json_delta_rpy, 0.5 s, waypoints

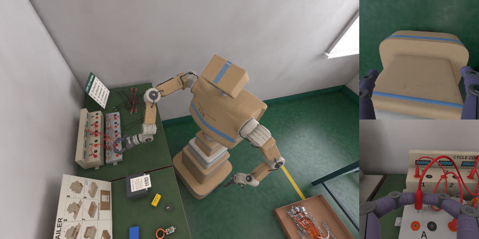R 663 -258 926, 89 -37 -25, -39 -92 -1, 5, tips 0 -11 129, 0 10 129. L 26 315 501, -13 -23 -96, 99 7 -15, 126, tips 0 75 146, 0 -74 147. Base. Camera 650 382 1890, -39 -47 -80, -79 61 2

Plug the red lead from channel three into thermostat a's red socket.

{"right": {"position": {"x": 7.0, "y": 3.6, "z": -54.0}, "rotation": {"roll": -5.2, "pitch": -10.1, "yaw": 0.7}, "grip": 0.00, "thumb": {"thumb_x": 0.0, "thumb_y": 14.3, "thumb_z": -9.0}, "index": {"index_x": 0.0, "index_y": -21.4, "index_z": -14.5}}, "left": {"position": {"x": -0.1, "y": -0.1, "z": 0.0}, "rotation": {"roll": 0.1, "pitch": 0.4, "yaw": -0.1}}, "base": {"forward": 0.2, "left": 0.3, "turn_left": 0.0}}
